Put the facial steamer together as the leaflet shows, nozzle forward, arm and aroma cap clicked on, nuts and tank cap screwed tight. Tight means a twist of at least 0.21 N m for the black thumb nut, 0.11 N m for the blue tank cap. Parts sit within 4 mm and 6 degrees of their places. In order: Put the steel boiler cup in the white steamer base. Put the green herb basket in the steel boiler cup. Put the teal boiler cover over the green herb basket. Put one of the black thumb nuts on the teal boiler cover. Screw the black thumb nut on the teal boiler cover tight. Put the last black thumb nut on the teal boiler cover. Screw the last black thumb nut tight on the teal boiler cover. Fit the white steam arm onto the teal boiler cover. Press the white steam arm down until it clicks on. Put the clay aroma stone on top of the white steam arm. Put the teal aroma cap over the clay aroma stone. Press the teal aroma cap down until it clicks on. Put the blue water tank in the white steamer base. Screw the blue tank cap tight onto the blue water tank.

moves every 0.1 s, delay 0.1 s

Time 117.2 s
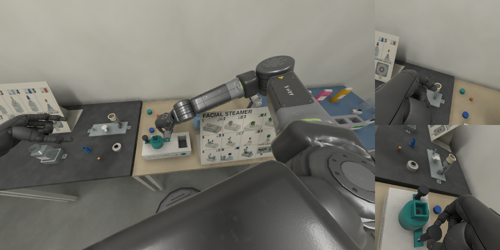C554 R473634334498600500409498541012t515528624i515566625m506545563r490543556l478542551e570559339 L407580303556570544562500422054t516500625i515407626m506456574r490460566l478461559e373558187 E477554

R502503500
R501506500501500502500
R501509500
R501511500
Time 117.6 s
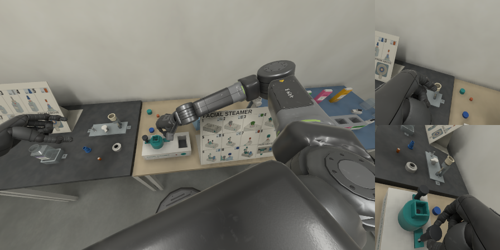C554 R473636334495600502409495541012t515528624i515566625m506545563r490543556l478542551e571561339 L407580303556570544562500422054t516500625i515407626m506456574r490460566l478461559e373558187 E477554

R501509500
R501505500
hold
hold
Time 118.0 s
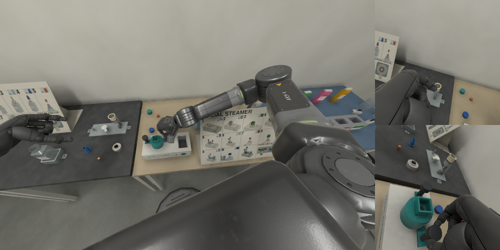C554 R473640334495600502409494541011t515529624i515566625m506545563r490543556l478542551e571564338 L407580303556570544562500422054t516500625i515407626m506456574r490460566l478461559e373558187 E477554

hold
R501500500
R501502500
hold
R501499500
hold
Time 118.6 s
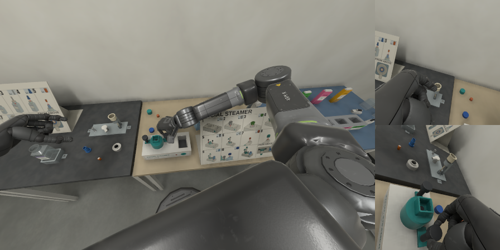C554 R473640334495600502409494541011t515529624i515566625m506545563r490543556l478542551e570564338 L406580303556570544562500422054t516500625i515407626m506456574r490460566l478461559e373558187 E477554

hold
hold
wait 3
Re504509497
Re508518494
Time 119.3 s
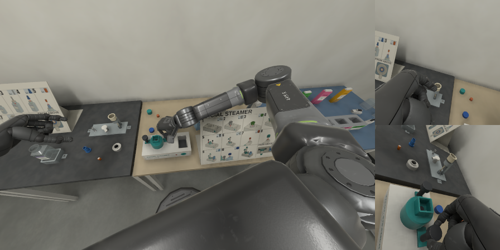C554 R473640334495600502409494541012t515529624i515566625m506545563r490543556l478542551e571565338 L407580303556570544562500422054t516500625i515407626m506456574r490460566l478461559e373557187 E477554

Re509523492
Re508522492
Re506516494
hold
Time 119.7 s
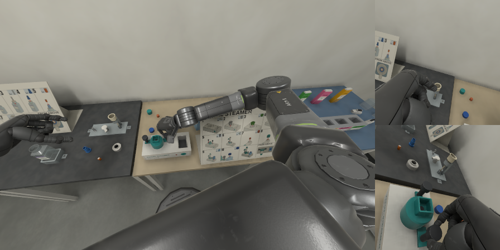C554 R473640334495600502409494541012t515529624i515566625m506545563r490543556l478542551e574572336 L407580303556570544562500422054t516500625i515407626m506456574r490460566l478461559e373558187 E477554

hold
hold
R501499500500509500500t502515496i503484495
R501499500500519500500t502517496i503482494
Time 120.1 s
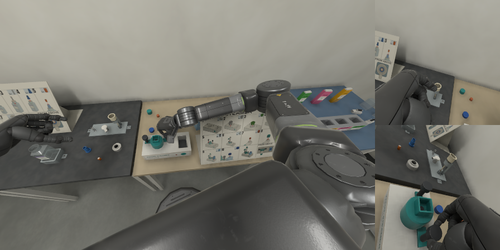C554 R473640334495600502409494541012t515529624i515566625m506545563r490543556l478542551e574574335 L407580303556570544562500422054t516500625i515407626m506456574r490460566l478461559e373558187 E477554

R501500499500533500500
R500500499500544500500
R500500500500551500500e460531494
R500500500501552500500
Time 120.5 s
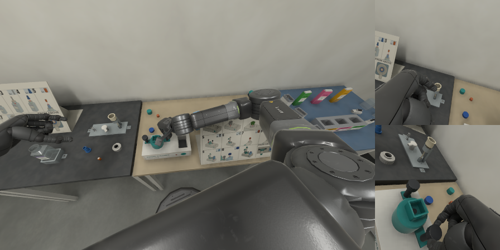C554 R473640334496600504440495580011t514529624i516566625m506545563r490543556l478542551e565586332 L406580303556570544562500422054t516500625i515407626m506456574r490460566l478461559e373557187 E477554

R500500500501553499500t503517495i502482494e448527490
R501500500501549499500
R501500500500533499500
hold
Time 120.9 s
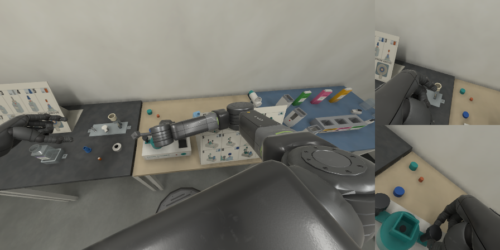C554 R473640334500600505500495600011t514529624i515565625m506545563r490543556l478542551e550595329 L407580303556570544562500422054t516500625i515407626m506456574r490460566l478461559e373558187 E477554

hold
hold
hold
R501501501497498500500t501509498i501491498
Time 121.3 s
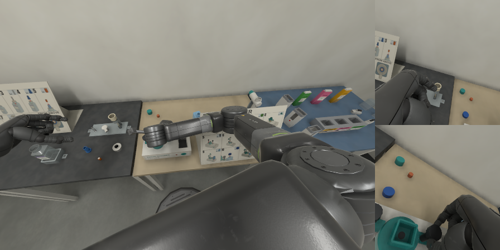C554 R473640334501600505511495599011t515529624i515565625m506545563r490543556l478542551e547596327 L407580303556570544562500422054t516500625i515407626m506456574r490460566l478461559e373558187 E477554

R501502501495494500500t499500500i500499500
R501502501496485500500t500499500i500501500
R502501501498475500500t500499500i500502500e523487509
R501500501499462501500t500498500i500502500
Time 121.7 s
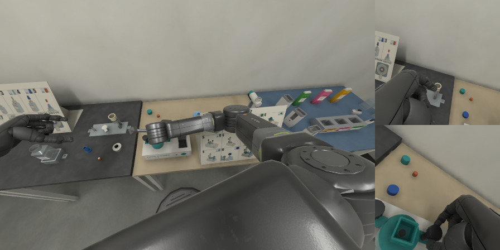C554 R473640335501600501502499600013t515527624i515567625m506545563r490543556l478542551e550595328 L407580303556570544562500422054t516500625i515407626m506456574r490460566l478461559e373558187 E477554

R501499500499452501500
R501499500500447500500e543471509
R501498500500445501500t500498500m500499503r500499502l500499501
R501498500499446501500m500500506r500500504l501498505
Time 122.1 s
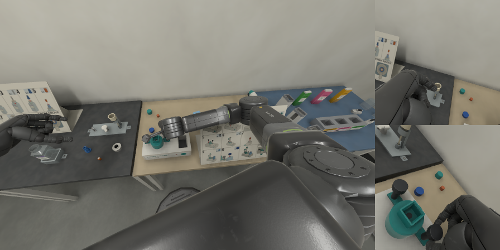C554 R473641334501600500444501583016t515525624i515569625m506545563r490543556l478542551e564586332 L407580303556570544562500422054t516500625i515407626m506456574r490460566l478461559e373558187 E477554

R501499499499448501500m500499507r500500504
R500498500499454501500r500500503e507465510
R500498500499459501500m500500502l500500502e497463512
R500498501500463501500r500499501
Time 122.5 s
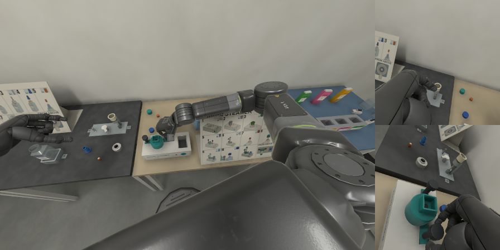C554 R473641334502600500403502526018t515524624i515570625m506543570r490542561l479540555e572573335 L406580303556570544562500422054t516500625i515407626m506456574r490460566l478461559e373558187 E477554

R500498502500466501500r500499501
R500498502500467501500m500500501
R500498500499465501500m500500502r500500502l501500501
R501499499499462501500r500500502
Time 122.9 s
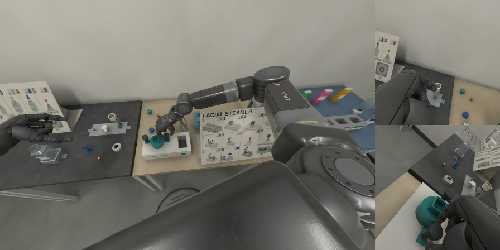C554 R473640335501600501404501471018t515524624i515570625m506543571r490541562l478540557e567566339 L407580303556570544562500422054t516500625i515407626m506456574r490460566l478461559e373557187 E477554

R501499499499456501500i500501500m500500502r500499503l500500502
R501499499500449500500i500501500m500500502
R500499499500446500500i500499500
R500499500500446500500i500499500l501500501e449502500
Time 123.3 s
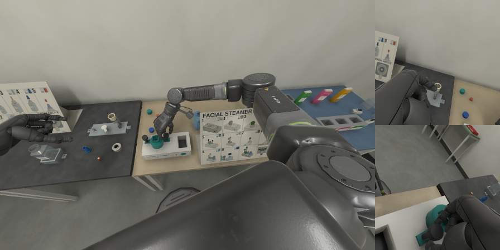C554 R473640334500600500434500425018t515524624i515570625m506543573r490541565l478539558e559571339 L406580303556570544562500422054t516500625i515407626m506456574r490460566l478461559e373557187 E477554

R501499500500445500500
R501499500500446500500r500500501
R501500499500446500500e451495493
R501499500501451500500
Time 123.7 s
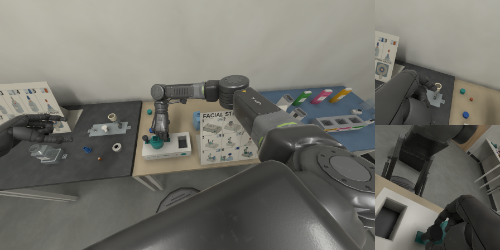C554 R473641334500600499504499400018t515524624i515570625m507543574r490540566l479539559e539572337 L407580303556570544562500422054t516500625i515407626m506456574r490460566l478461559e373558187 E477554

R502499501501468500500
R502499501501488499500
hold
R502499500501500500500
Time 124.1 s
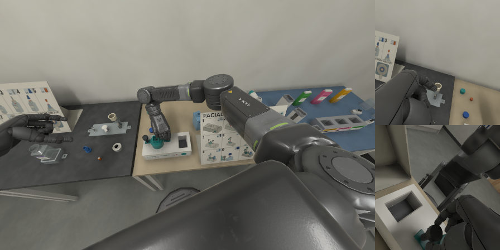C554 R474640334500600499548499412018t515524624i515570625m507543574r490540566l479539559e528570335 L407580303556570544562500422054t516500625i515407626m506456574r490460566l478461559e373558187 E477554

hold
hold
hold
hold
hold
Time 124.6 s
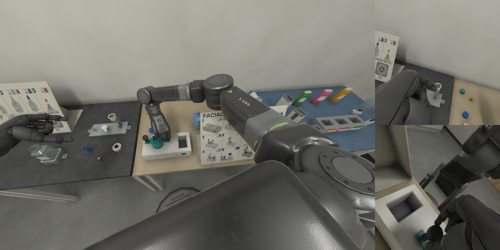C554 R473640334500600500548500412018t515524624i515570625m507543574r490540566l479539559e528570335 L407580303556570544562500422054t516500625i515407626m506456574r490460566l478461559e373558187 E477554

R501500499
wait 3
Rt500504500i500496500
R501499499500502500500t500505500i500495500
R501499500500507500500t500505500i500495500
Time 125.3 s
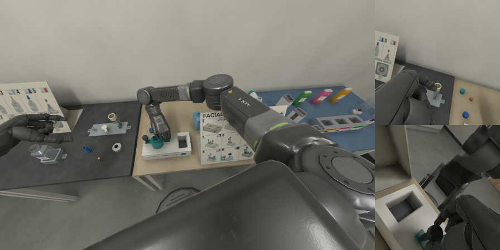C554 R473640334500600500548500412015t515526624i515568626m507543574r490540566l479539559e528570335 L407580303556570544562500422054t516500625i515407626m506456574r490460566l478461559e373558187 E477554

R501499500500516500500t500500499i500494500
R502499500500527500500t500505499i500494499r500500499e521501505
R502499499500540501500t502512497i502488496m500500498r500500497l500500498
R502499500500550501500t502519495i503483494m500500497
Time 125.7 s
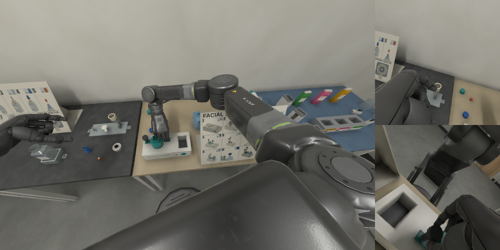C554 R473640334501600500522500402012t514527624i515565626m507543574r490540566l479539559e532571336 L407580303556570544562500422054t516500625i515407626m506456574r490460566l478461559e373558187 E477554

R501499500500553500500t503519495i503482494m500500497r500500497l501500497e549502504
R501499500500554500500t503520494m500500497r500500497
R501499500500555500500i502482494m500500497r500500497l501501498e551496500
R502499500500554501500m500500497r500500497l500500498
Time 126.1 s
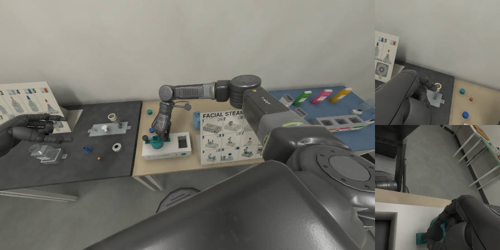C554 R473641334501600500450501413011t514528624i516565626m507543570r490540562l479540556e551572339 L407580303556570544562500422054t516500625i515407626m506456574r490460566l478461559e373558187 E477554

R502498500500549501500t504518495m500500497r500500497l500500498
R502499500501545501500e527479500
R501499500501539500500m500500497r500501497l500501498
R502498500500534501500e507474503
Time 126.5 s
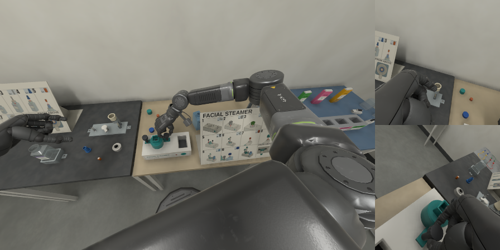C554 R473641334501600500407501463010t515529624i515565625m507543566r490540559l479540554e566568338 L406580303556570544562500422054t516500625i515407626m506456574r490460566l478461559e373558187 E477554

R502499499500530501500
R502499499500529500500m500501498r500501499l500501499
R502499499500530500500
R502499499500535500500
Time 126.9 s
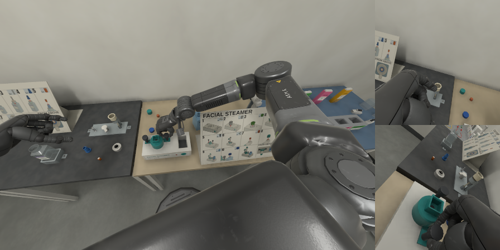C554 R473641334501600500400501506011t515529624i515565626m507544563r490542557l478541552e569561339 L407580303556570544562500422054t516500625i515407626m506456574r490460566l478461559e373558187 E477554

R501499499500540500500m500501500r499501499l500500499
R501499500501547500500
R501499500501551500500e481534494
R501498500501554500500
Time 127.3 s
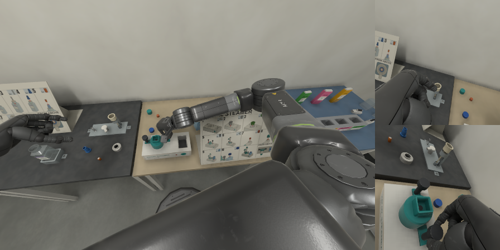C554 R473641334500600499420500560011t515529624i515566626m507545563r490542556l478542551e570573336 L407580303556570544562500422054t516500625i515407626m506456574r490460566l478461559e373558187 E477554

R501498500501555499500e459528495
R501499500501556499500
R501498500501555499500e451526490
R501498499500541499500
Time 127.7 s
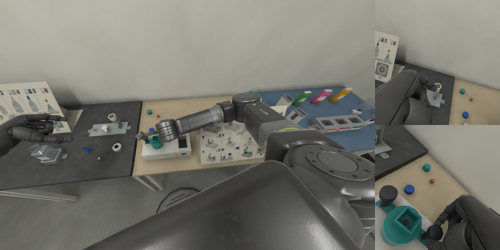C554 R473641334499600500493500600011t516529624i515565626m507545563r490542556l478542551e551588332 L407580303556570544562500422054t516500625i515407626m506456574r490460566l478461559e373558187 E477554

R501498499500521499500
hold
Rt501517494i503480493r500501500
hold
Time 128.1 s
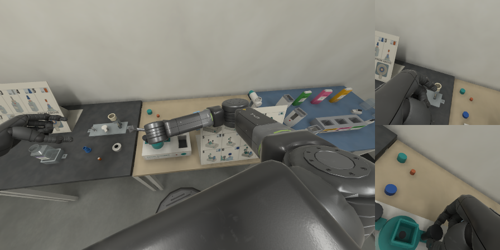C554 R473641334500600500511500599011t516529624i515565626m507545563r490543556l478542551e547591331 L407580303556570544562500422054t516500625i515407626m506456574r490460566l478461559e373558187 E477554

hold
Rt501517495i503482494
R502498499500498500500t500508498i501491498
R502498500500494500500t501500500i500501500
R502498500500485500500t500499500
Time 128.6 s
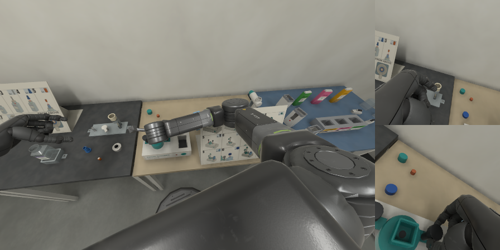C554 R473641334500600500509500600012t516528624i515566626m507545563r490543556l478542551e547590331 L407580303556570544562500422054t516500625i515407626m506456574r490460566l478461559e373558187 E477554

R501498500500475500500t500498500i500501500e521486508
R501499500500463500500t499498500i500502500
R501499500500453501500t499497500i500503500
R502500500500448501500e543473506
